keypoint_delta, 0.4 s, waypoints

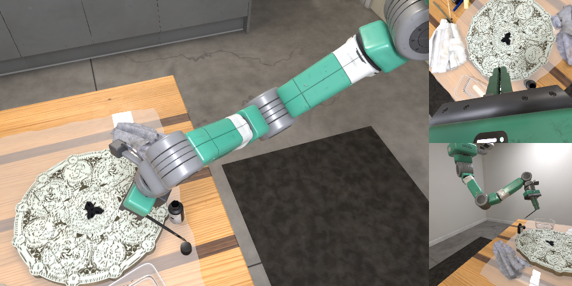R -171 697 401, -50 86 14, 29 2 96, 4. Base. Camera 884, 1 78 63, 100 -1 0

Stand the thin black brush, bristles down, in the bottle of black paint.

R581482534421415525417415517
